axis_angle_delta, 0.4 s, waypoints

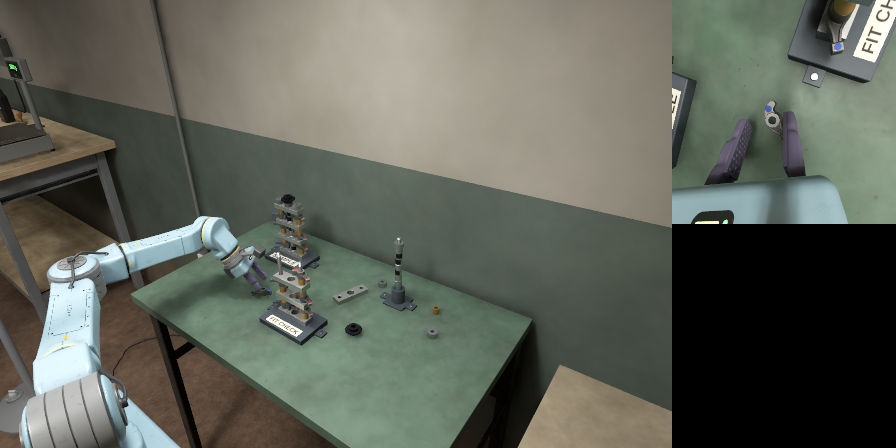R 605 248 47, 29 -48 -83, -86 -51 -1, 38. Base. Camera -26 -592 767, 67 58 -47, 63 -77 -5

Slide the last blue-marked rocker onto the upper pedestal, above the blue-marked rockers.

position: 0.7 -0.1 -2.1; rotation: -0.04 0.02 1.00 6.0; gripper: 3.2
base: 0.0 0.0 0.0
